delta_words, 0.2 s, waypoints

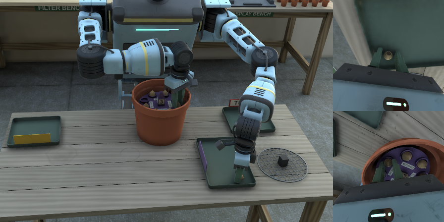R 88 863 1284, 0 100 1, -69 1 -72, 22. L 307 1000 1047, -1 100 -1, 22 1 98, 35. Base. Camera 1780, 3 58 82, 100 -5 0

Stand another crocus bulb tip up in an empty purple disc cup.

R right 0 open 15 L down 1 close 14 B500500500
